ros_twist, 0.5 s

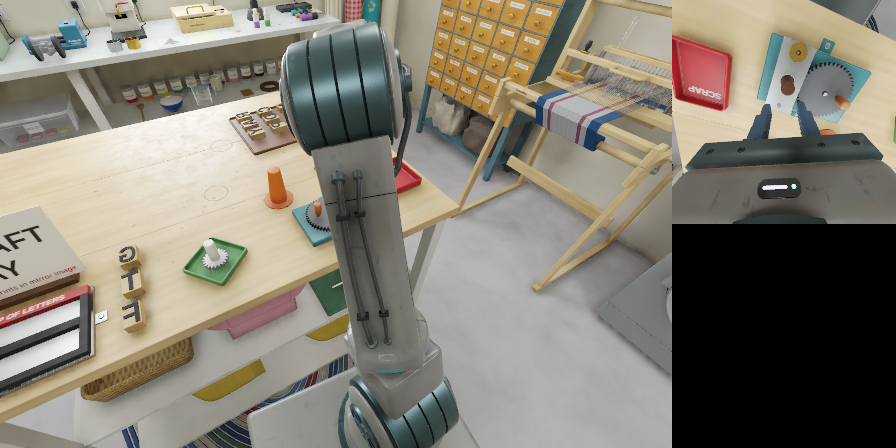R 527 -147 113, 1 -1 -100, -50 87 -1, 36. Base. Head -23 47. Camera -18 120 568, 63 -26 -73, -38 -92 0

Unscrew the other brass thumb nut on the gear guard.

twist: {linear: {x: -0.125, y: -0.016, z: -0.058}, angular: {x: 0.02, y: 0.01, z: -0.77}}
gripper: {position: 0.036}
cmd_vel: {linear: {x: 0.000, y: 0.000}, angular: {z: 0.000}}
head: {pan: 0.00, tilt: 0.00}
